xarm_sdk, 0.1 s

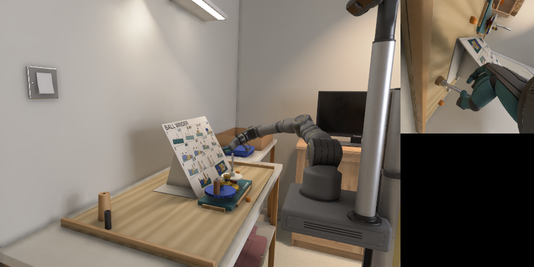R 552 -256 79, 87 15 -46, -18 98 0, 11, tips 14 23 90, 15 56 91, 5 37 62. Base. Camera 83 1034 391, 41 -90 -15, -91 -42 1
arm.set_servo_cartesian([551.7, -255.7, 78.6, -179.6, 62.3, -169.5])
arm.set_gripper_position(118)
arm.move_thumb(14.3, 22.7, 90.2)
arm.move_index(14.7, 56.5, 91.5)
arm.move_middle(5.2, 36.7, 62.3)
base.move(0.0, 0.0, 0.0)

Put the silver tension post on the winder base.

arm.set_servo_cartesian([551.5, -254.5, 78.2, -179.6, 62.3, -169.5])
arm.set_gripper_position(120)
arm.move_thumb(15.0, 23.0, 90.5)
arm.move_index(14.6, 56.6, 91.5)
arm.move_middle(5.2, 36.9, 62.8)
base.move(0.2, 0.1, 0.0)
